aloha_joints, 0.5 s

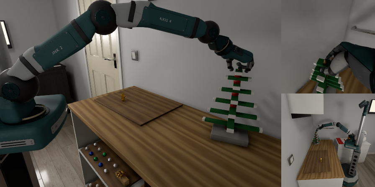R joints -2 50 55 24 55, 871 69 1140, 38 51 -77, 78 -62 -3, 24, tips 15 19 124, 15 74 125, 6 43 74. Torso joints 678. Base. Camera 373 -594 1322, 12 93 -35, 99 -14 -4
[-0.039, 0.873, 0.959, 0.423, 0.961, 0.25, 0.015, 0.019, 0.124, 0.015, 0.074, 0.125, 0.006, 0.043, 0.074, 0.678, 0.000, 0.000, 0.000]

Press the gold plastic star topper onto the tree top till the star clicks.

[-0.067, 0.651, 1.299, 0.302, 0.960, 0.26, 0.016, 0.019, 0.124, 0.015, 0.074, 0.125, 0.006, 0.043, 0.075, 0.678, 0.000, 0.000, 0.001]
